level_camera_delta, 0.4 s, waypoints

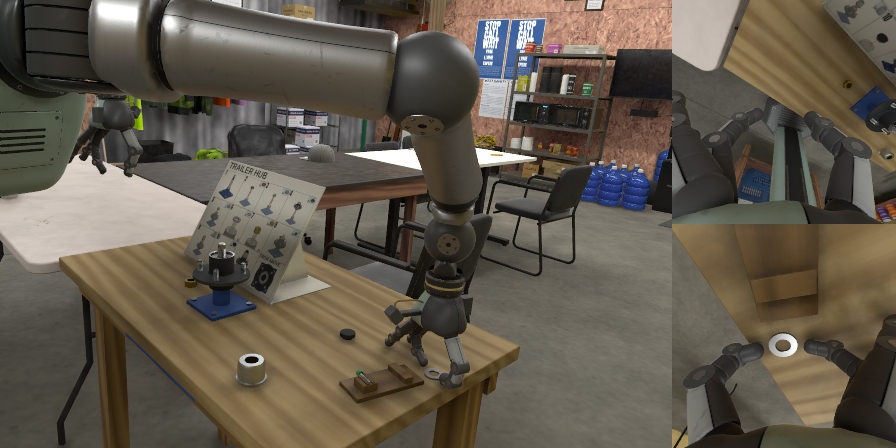R 189 458 764, 1 100 0, -43 0 90, 42, tips 0 -31 129, 23 103 129, 0 29 131, -23 101 130. L -470 223 1143, 0 100 -1, 96 0 -28, 47, tips 0 33 145, 23 -102 129, 0 -32 147, -23 -102 129. Base. Camera 459, 2 27 96, 100 -6 0

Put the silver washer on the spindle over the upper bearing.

R500501500500500500491t500506500i500500500m500495500r500502499 L500500500500500500501t500500500i500500500m500500500r500500500 B500500500
